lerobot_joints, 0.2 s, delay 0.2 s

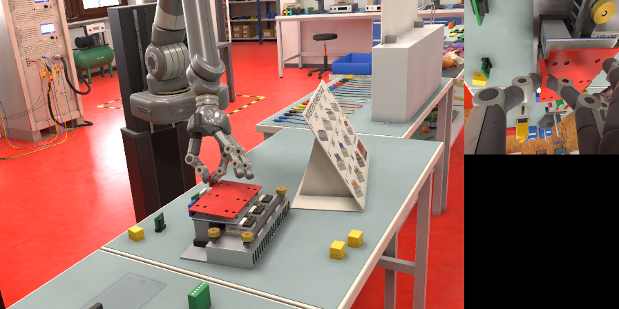R joints -8 19 -20 140 -107 8 61, 494 -147 132, 36 -29 -89, 83 54 16, 0, tips 0 -12 174, 30 94 176, 0 11 178, -30 94 176. Torso joints 783. Base. Camera 1519 -767 606, -78 53 -34, 58 81 -8
{"j1.pos": -7.6, "j2.pos": 18.6, "j3.pos": -20.1, "j4.pos": 139.9, "j5.pos": -107.3, "j6.pos": 7.6, "j7.pos": 61.0, "grip.pos": 0, "thumb_x.pos": 0.0, "thumb_y.pos": -12.3, "thumb_z.pos": 174.2, "index_x.pos": 30.3, "index_y.pos": 94.3, "index_z.pos": 176.1, "middle_x.pos": 0.0, "middle_y.pos": 11.4, "middle_z.pos": 177.9, "ring_x.pos": -30.3, "ring_y.pos": 94.3, "ring_z.pos": 176.4, "t1.pos": 782.7, "forward.pos": 0.0, "left.pos": 0.0, "turn_left.pos": 0.0}

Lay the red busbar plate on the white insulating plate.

{"j1.pos": 5.7, "j2.pos": 17.6, "j3.pos": -7.5, "j4.pos": 141.3, "j5.pos": -126.2, "j6.pos": 10.7, "j7.pos": 75.0, "grip.pos": 0, "thumb_x.pos": 0.0, "thumb_y.pos": 16.2, "thumb_z.pos": 158.0, "index_x.pos": 30.3, "index_y.pos": 94.9, "index_z.pos": 175.9, "middle_x.pos": 0.0, "middle_y.pos": -36.6, "middle_z.pos": 144.0, "ring_x.pos": -30.3, "ring_y.pos": 95.2, "ring_z.pos": 176.2, "t1.pos": 782.8, "forward.pos": 0.0, "left.pos": 0.0, "turn_left.pos": 0.0}
